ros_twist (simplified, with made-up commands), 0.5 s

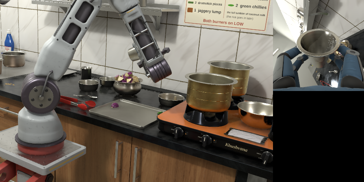R 801 -102 281, 70 71 12, 46 -31 -83, 61, tips 18 -38 146, 18 39 146, -18 36 146, -18 -36 146. Camera -476 -845 509, 83 49 -27, 53 -85 6

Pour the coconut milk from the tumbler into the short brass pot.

twist: {linear: {x: 0.027, y: 0.232, z: -0.044}, angular: {x: -0.44, y: -0.32, z: 0.27}}
gripper: {position: 0.047}
thumb: {thumb_x: 0.000, thumb_y: 0.000, thumb_z: 0.000}
index: {index_x: 0.000, index_y: 0.000, index_z: 0.000}
middle: {middle_x: 0.000, middle_y: 0.000, middle_z: 0.000}
ring: {ring_x: 0.000, ring_y: 0.000, ring_z: 0.000}
